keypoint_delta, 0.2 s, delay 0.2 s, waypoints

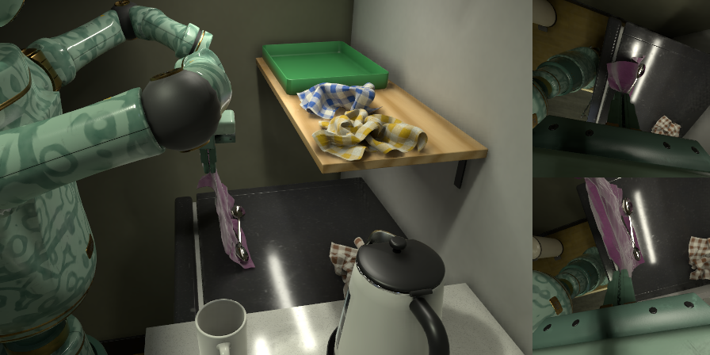R -122 425 818, -2 98 21, 99 0 10, 2. L -158 425 982, 1 100 0, 97 -1 25, 2. Base. Camera 679, -1 48 87, 100 1 0

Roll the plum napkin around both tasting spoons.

R506479501505499501496499500 L504479502507499500498500498 B500500500
